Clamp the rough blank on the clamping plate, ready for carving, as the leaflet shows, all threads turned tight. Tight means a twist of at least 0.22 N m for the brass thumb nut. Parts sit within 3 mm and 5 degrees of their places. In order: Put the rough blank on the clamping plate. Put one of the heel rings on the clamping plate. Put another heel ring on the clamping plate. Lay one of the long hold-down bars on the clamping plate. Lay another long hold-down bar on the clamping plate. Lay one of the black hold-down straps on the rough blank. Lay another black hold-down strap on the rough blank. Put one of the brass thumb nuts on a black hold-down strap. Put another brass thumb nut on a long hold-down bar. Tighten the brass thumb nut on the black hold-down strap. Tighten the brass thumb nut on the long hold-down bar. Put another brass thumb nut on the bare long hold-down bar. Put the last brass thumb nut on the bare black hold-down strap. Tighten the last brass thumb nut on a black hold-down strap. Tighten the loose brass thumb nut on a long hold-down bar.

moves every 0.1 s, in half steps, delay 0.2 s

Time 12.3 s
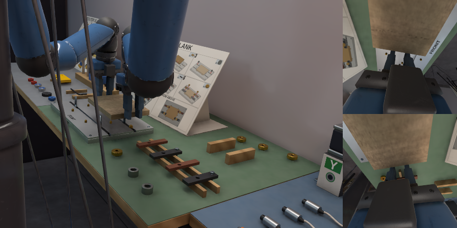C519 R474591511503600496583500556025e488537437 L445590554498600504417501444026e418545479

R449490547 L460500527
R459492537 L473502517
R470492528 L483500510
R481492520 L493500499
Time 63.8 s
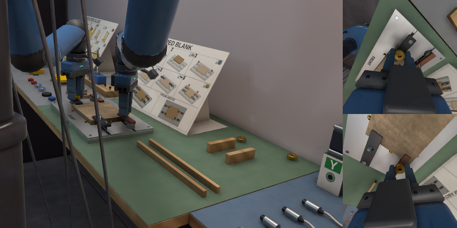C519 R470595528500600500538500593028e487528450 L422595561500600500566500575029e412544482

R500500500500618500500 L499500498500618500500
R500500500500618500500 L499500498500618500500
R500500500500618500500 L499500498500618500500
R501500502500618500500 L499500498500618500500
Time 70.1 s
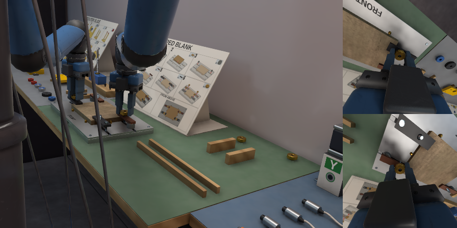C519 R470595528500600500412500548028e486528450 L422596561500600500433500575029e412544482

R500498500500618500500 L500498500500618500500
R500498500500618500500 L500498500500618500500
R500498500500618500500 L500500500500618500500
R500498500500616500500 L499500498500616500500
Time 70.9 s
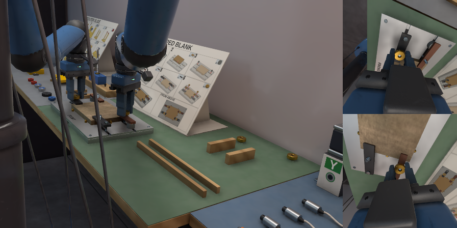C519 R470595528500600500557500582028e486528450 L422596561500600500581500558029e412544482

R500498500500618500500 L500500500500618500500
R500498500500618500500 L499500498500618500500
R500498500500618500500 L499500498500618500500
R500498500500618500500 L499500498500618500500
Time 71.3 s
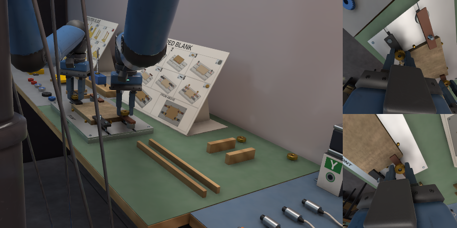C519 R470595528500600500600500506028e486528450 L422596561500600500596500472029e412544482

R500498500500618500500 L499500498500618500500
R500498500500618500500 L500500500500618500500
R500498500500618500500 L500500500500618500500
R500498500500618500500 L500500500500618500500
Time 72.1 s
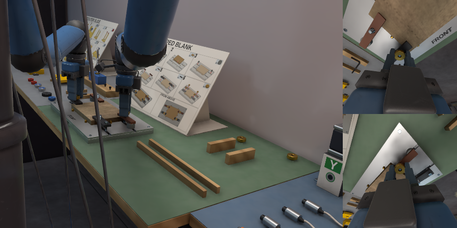C519 R470595528500600500473500404028e486528450 L422596561500600500442500418029e412544482

R500498500500610500511 L500500500500610500510
R500498500500570500500 L500500500500568500500
L500500500500524500500
hold
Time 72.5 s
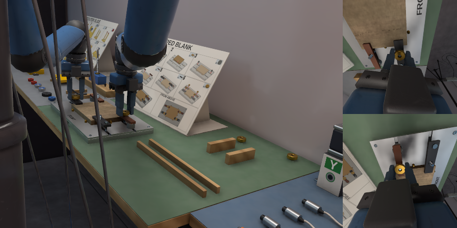C519 R470595528500600500414500449028e486528450 L422596561500600500402500481029e412544482

R502500499500500500500 L500498500
hold
hold
R499500498
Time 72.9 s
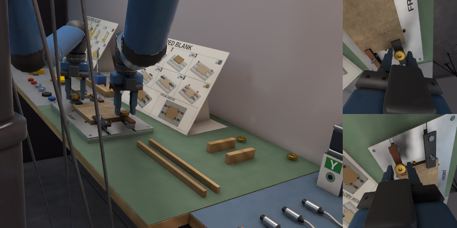C519 R470595528500600500409500458039e486528450 L422596561500600500400500491039e412544482

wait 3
R500500500500450500500 L499500498500450500500
R500500500500400500500 L499500498500400500500
R500498500500384500500 L500498500500384500500
R500498500500382500500 L500498500500382500500
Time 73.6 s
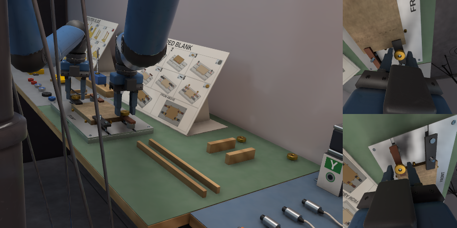C519 R470595528500600500417500445039e486528450 L422596561500600500403500476039e412544482

R500500500500382500500 L500500500500382500500
R500500500500384500500 L500500500500384500500
R500498500500382500500 L500500500500382500500
R500498500500382500500 L500498500500382500500
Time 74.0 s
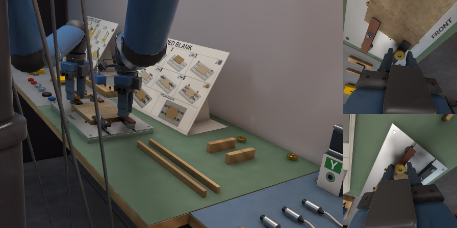C519 R470595528500600500502500400039e486528450 L422596561500600500468500405039e412544482

R499500498500382500500 L500498500500382500500
R499500498500382500500 L500500500500384500500
R500500500500382500500 L499500498499384498500
R500500500500384500500 L499498498499382498500
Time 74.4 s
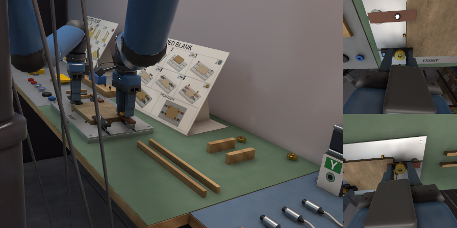C519 R470595528500600500572500431039e486528450 L422596561500600500545500411039e412544482

R500500500500384500500 L500500500500382500500
R500498500500382500500 L500500500500382500500
R502498499500382500500 L502498499500382500500
R502500499500382500500 L502498499500382500500
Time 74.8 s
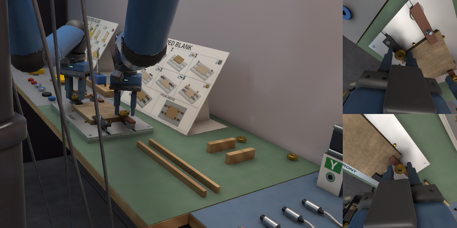C519 R470595528500600500599500513039e486528450 L422596561500600500598500479039e412544482

R499500498500382500500 L500500500500382500500
R500498500500382500500 L500500500500384500500
R500498500500382500500 L500500500500382500500
R500500500500384500500 L499500498500382500500
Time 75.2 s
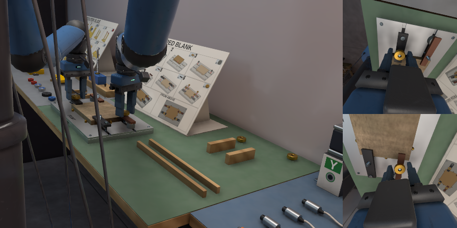C519 R470595528500600500552500586039e487528450 L422596561500600500577500563039e412544482

R500500500500384500500 L499498498500384500500
R500500500502382499500 L500498500500384500500
R500500500502382499500 L500500500500382500500
R499500498500382500500 L500500500500380500500
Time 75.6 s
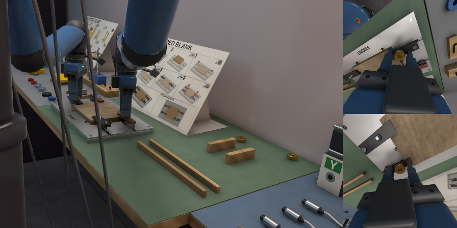C519 R470595528500600500455500589039e486528450 L422596561500600500488500599039e412544482

R499498498500382500500 L500500500500382500500
R500498500500390500461 L500498500500390500461
R500500500500432500500 L500498500500432500500
hold
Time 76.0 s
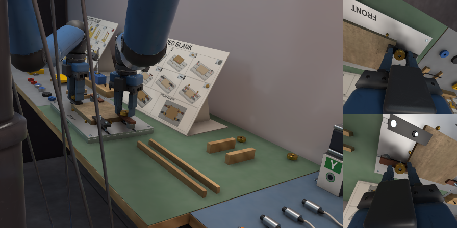C519 R470595528500600500405500531039e486528450 L422596561500600500421500561039e412544482

hold
R500500500500500500500 L499500498
hold
hold
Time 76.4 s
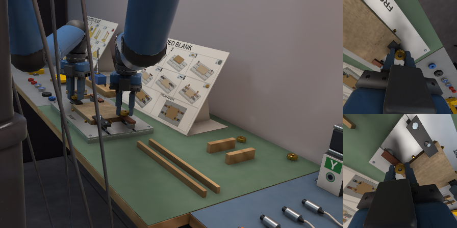C519 R470595528500600500400500502029e486528450 L422596561500600499406500535029e412544482

hold
R500500500500550500500 L499500498500550500500
R500500500500600500500 L499500498500600500500
R500500500500616500500 L499500498500616500500
R500500500500618500500 L499500498502618499500
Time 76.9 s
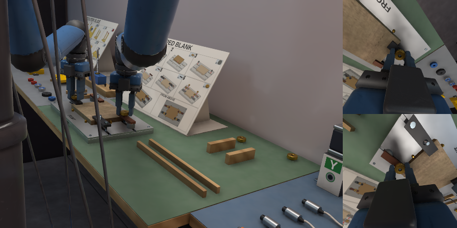C519 R470595528500600500404500527028e486528450 L422596561500600500418500558029e412544482

R500500500500618500500 L499500498502620499500
R500500500500618500500 L499500498501620502500
R500500500500618500500 L499500498501620502500
R500500500500618500500 L499500498500618500500
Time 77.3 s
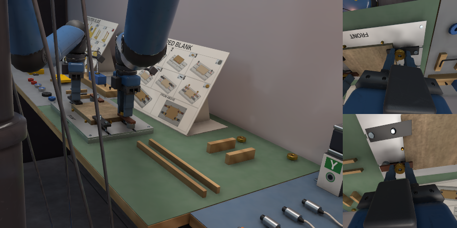C519 R470595528500600500461500592028e486528450 L422596561500600500494500600029e412544482

R500500500500618500500 L498500501500618500500
R500500500500618500500 L498500501500618500500
R500500500500618500500 L498500501500618500500
R500500500500618500500 L498500501500618500500
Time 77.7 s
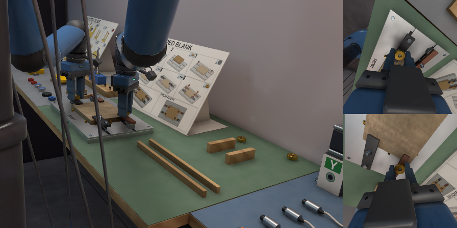C519 R470595528500600500537500593028e486528450 L422596561500600500567500575029e412544482

R500500500500618500500 L500500500500618500500
R500500500500618500500 L500500500500618500500
R500500500500618500500 L500500500500618500500
R500500500500618500500 L500500500500618500500
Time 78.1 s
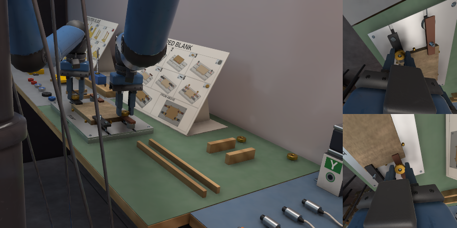C519 R470595528500600500596500528028e486528450 L422596561500600500600500494029e412544482

R500500500500618500500 L500500500500618500500
R500500500500618500500 L500500500500618500500
R500500500500618500500 L500500500500618500500
R500500500500618500500 L500500500500618500500
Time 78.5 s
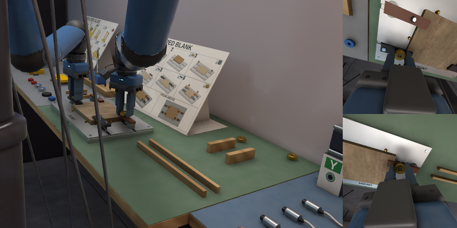C519 R470596528500600500582500443028e486528450 L422596561500600500558500418029e412544482

R500500500500618500500 L500500500500618500500
R500500500500618500500 L500500500500618500500
R500500500500618500500 L500500500500618500500
R500500500500618500500 L500500500500616500500
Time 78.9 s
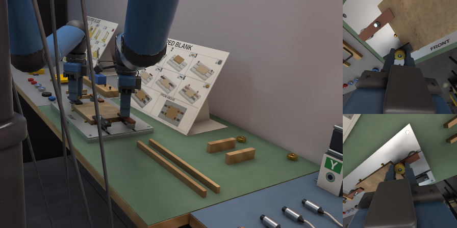C519 R470596528500600500506500400028e486528450 L422596561500600500472500404029e412544482

R502500499500616500500 L499500498500616500500
R502500499500608500511 L499500498500610500510
R502500499500568500500 L499500498500570500500
R502500499500524500500
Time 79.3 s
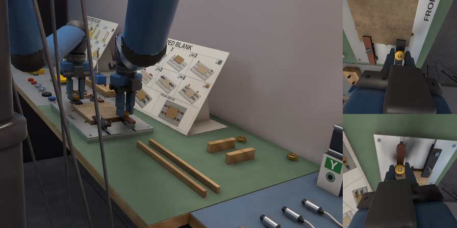C519 R470596528500600500420500441028e486528450 L422596561500600500404500471029e412544482

hold
hold
hold
hold
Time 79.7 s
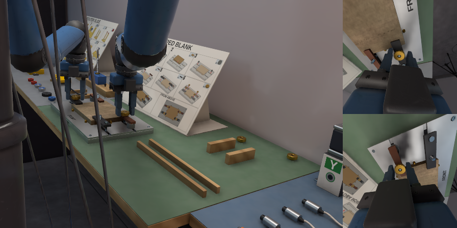C519 R470596528500600500409500458039e486528450 L422596561500600500400500491039e412544482

hold
R498498501500450500500 L500500500500450500500
R498498501500400500500 L500500500500402500500
R500498500500384500500 L500498500500384500500
R500500500500384500500 L500498500500382500500
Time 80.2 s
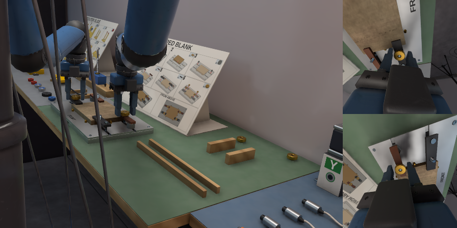C519 R470596528500600500417500445039e486528450 L422596561500600500403500476039e412544482

R500500500500382500500 L500500500500382500500
R499500498500382500500 L500500500500382500500
R499500498500382500500 L500500500500382500500
R500500500500382500500 L500500500500382500500
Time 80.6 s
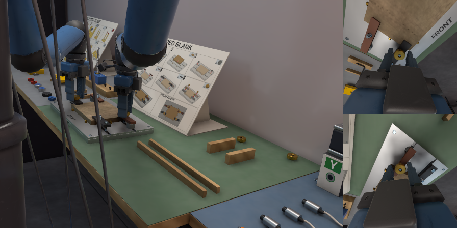C519 R470596528500600500502500400039e486528450 L422596561500600500468500405039e412544482

R500498500500382500500 L500500500500382500500
R502498499500382500500 L500498500500382500500
R502500499500382500500 L502498499500382500500
R500500500500382500500 L502498499500382500500
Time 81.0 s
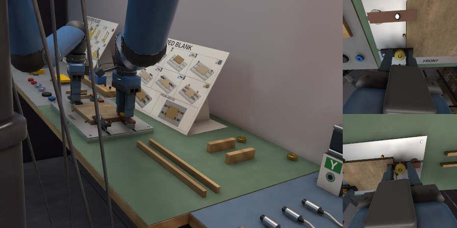C519 R470596528500600500572500430039e486528450 L422596561500600500544500410039e412544482

R500500500500382500500 L499500498500382500500
R500498500500382500500 L499500498500382500500
R500498500500382500500 L500500500500382500500
R500500500500382500500 L500500500500382500500
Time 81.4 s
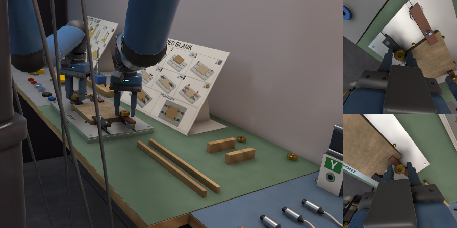C519 R470596528500600500599500513039e486528450 L422596561500600500598500479039e412544482

R499500498500382500500 L500498500500384500500
R499500498500384500500 L500498500500384500500
R500500500500384500500 L500500500502382499500
R500498500502390499461 L499500498502390499461
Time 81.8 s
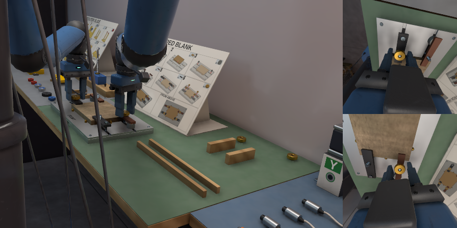C519 R470596528500600500551500586039e486528450 L422596561499600500578501563039e412544482

R500498500502432499500 L499500498500432500500
R499500498500476500500 L500498500500476500500
R500500500
hold
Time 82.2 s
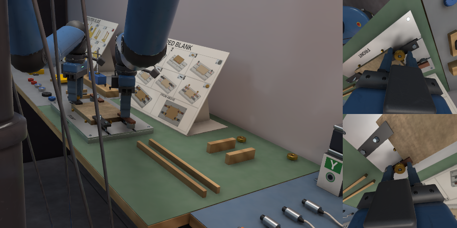C519 R470596528500600500480500598030e486528450 L422596561500600500513500599030e412544482

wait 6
L502496499
hold
hold
R500500500500544500500 L502496499500544500500
R500500500500586500500 L502496499500586500500
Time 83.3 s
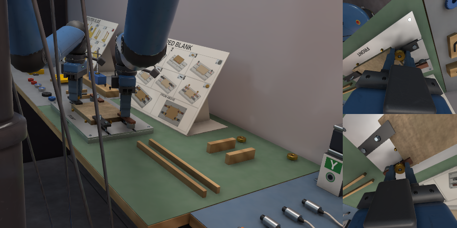C519 R470596528500600500479500598029e486528450 L422596561500600500513500599029e412544482

R500500500500600500500 L502496499500602500500
R500500500500604500500 L502496499500604500500
R500500500500604500500 L501496497500604500500
R500500500500600500500 L501496497500600500500
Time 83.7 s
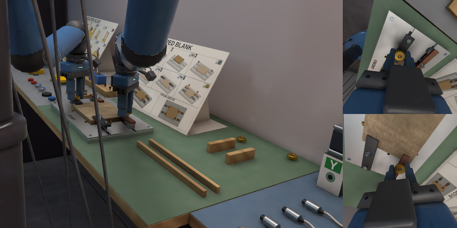C519 R470596528500600500548500588029e486528450 L422596561500600500575500566029e412544482

R500500500500588500500 L501496497500588500500
R500500500500574500500 L501496497500574500500
R500500500500570500500 L499496498500568500500
R500500500500568500500 L499496498498566501500
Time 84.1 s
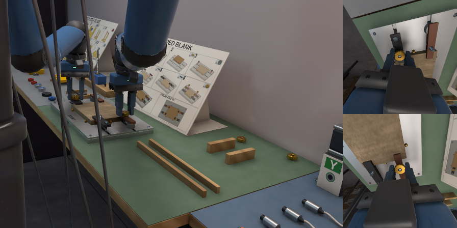C519 R470596528501600500592500540029e486528450 L422596561500600501600500506029e412544481

R500500500501566502500 L499496498498566501500
R500500500501566502500 L499496498500566500500
R500500500500566500500 L499496498500566500500
R500500500500562500500 L499496498500562500500
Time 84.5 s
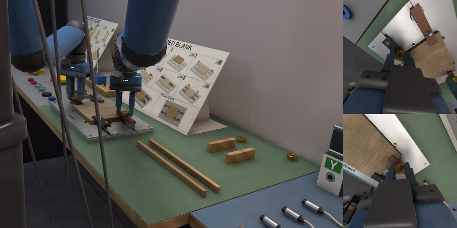C519 R470596528500600500600500497029e486528450 L422596561500600500593500464029e412544482

R500500500500540500500 L500496500500540500500
hold
hold
hold
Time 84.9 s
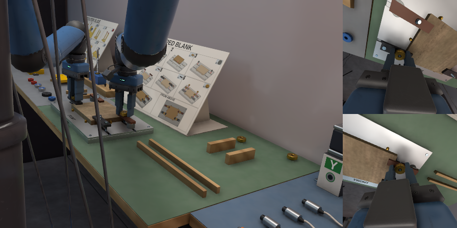C519 R470596528500600500593499463029e486528450 L422596561500600500574500433028e412544482

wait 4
R500500500501518502500 L500494500500518500500
R500500500501534502500 L500494500500534500500
R499500498500540500500 L500496500500540500500
R499500498500542500500 L500496500500540500500
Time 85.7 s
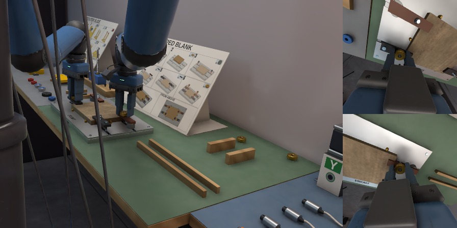C519 R470596528500600500589500455029e487528450 L422596561500600500568500427028e412544482

R499500498500540500500 L500496500502540499500
R500498500500536500500 L500496500502540499500
R500498500500524500500 L500496500500526500500
hold
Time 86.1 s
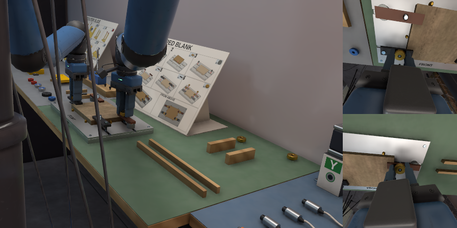C519 R470596528500600500574500433029e486528450 L422596561500600500548500412029e412544482

hold
R500498500500504500500
hold
R500498500500514500500 L499496498500514500500
R500498500500536500500 L499496498500534500500
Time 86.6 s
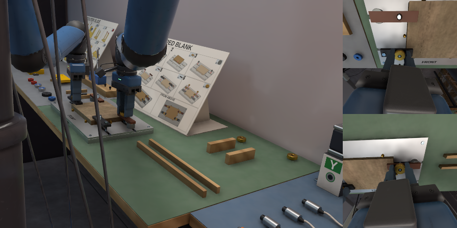C519 R470596528500600500568500426028e486528450 L422596561500600500539500408029e412544482

R500498500500550500500 L500496500500550500500
R499498498500554500500 L500496500500554500500
R499500498500554500500 L500496500500554500500
R500500500500552500500 L500496500500552500500
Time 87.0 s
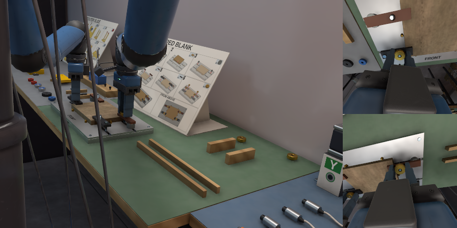C519 R470596528500600500550500414030e486528450 L422596561500600500518500402030e412544482

R500500500500552500500 L500498500500552500500
R500500500500552500500 L500498500500554500500
R500500500500554500500 L500498500502554499500
R500500500500554500500 L500498500502552499500
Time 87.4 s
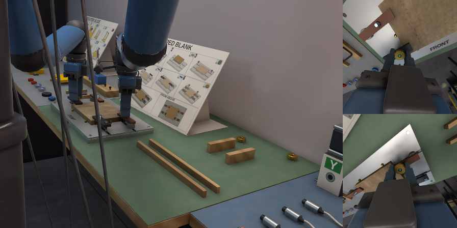C519 R470596528500600500514500401029e486528450 L422596561500600499480500402030e412544482

R500498500502542499500 L498498501500540500500
R500498500502520499500 L500498500500520500500
L500500500
hold
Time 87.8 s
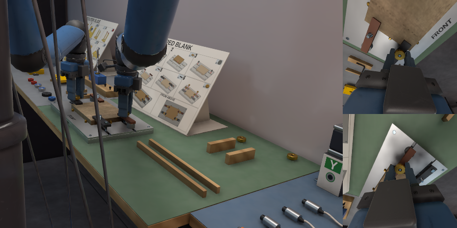C519 R470596528500600500477500403029e486528450 L422596561500600500446500416029e412544482

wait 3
L500502500
hold
hold
R500498500500500500516 L500504500501500502516
hold
hold
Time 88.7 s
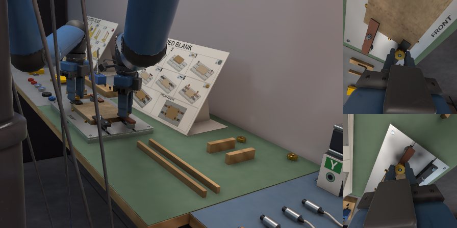C519 R470596528500600500475500403028e486528450 L422596561500600500444500417028e412544482

hold
hold
hold
hold
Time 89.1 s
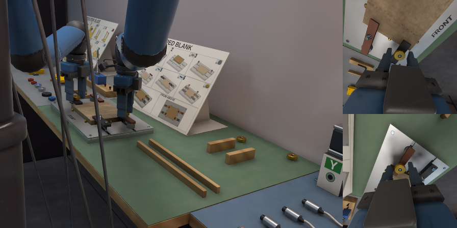C519 R470596528500600500475500403044e486528450 L422596561500600500444500417044e412544482

hold
hold
R507478496499496498500 L508476493500494500500
R520458491500486496500 L521456484500484500500
R557464475499460487500 L551462460500460500500
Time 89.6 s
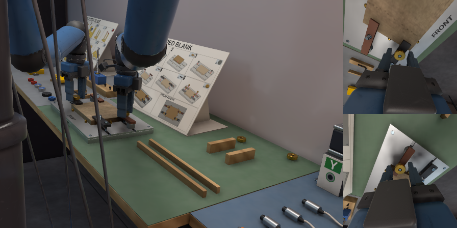C519 R470595527501600500476500403044e487529449 L422596561500600500445500417044e412544481

R595482456499436478500 L581480436500436500500
R611492449501424474500 L597490423500424500500
R614496450504420475500 L600496421499420498500
R612500451509420475500 L598500422499418498500
